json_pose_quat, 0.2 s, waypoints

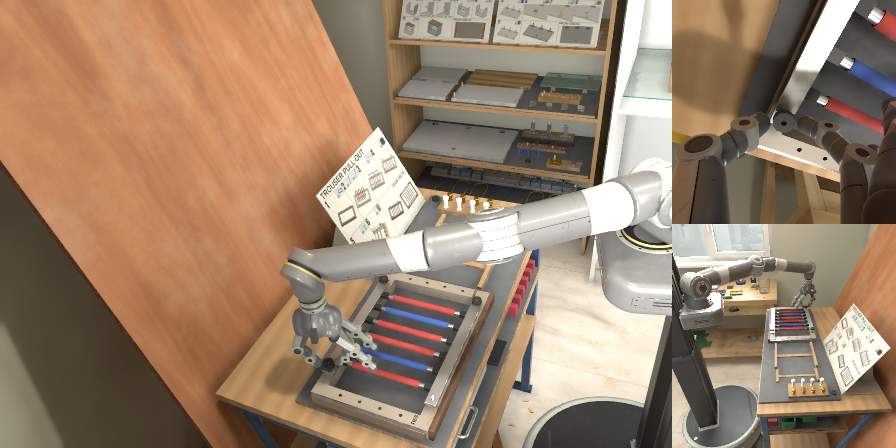R 766 261 947, -5 -1 -100, -99 -15 5, 30, tips 0 -28 175, 30 110 169, 0 25 178, -30 110 168. Base. Camera 372 1226 2060, 26 -78 -58, -97 -23 -12
{"arm": {"position": [0.766, 0.261, 0.947], "rotation": [0.018, 0.757, -0.653, -0.014], "gripper": 0.030, "thumb": [0.000, -0.028, 0.175], "index": [0.030, 0.110, 0.169], "middle": [0.000, 0.025, 0.178], "ring": [-0.030, 0.110, 0.168]}, "base": [0.000, 0.000, 0.000]}

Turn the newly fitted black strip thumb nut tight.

{"arm": {"position": [0.765, 0.260, 0.949], "rotation": [0.020, 0.824, -0.567, -0.012], "gripper": 0.031, "thumb": [0.000, -0.027, 0.175], "index": [0.030, 0.123, 0.159], "middle": [0.000, 0.027, 0.178], "ring": [-0.030, 0.123, 0.158]}}
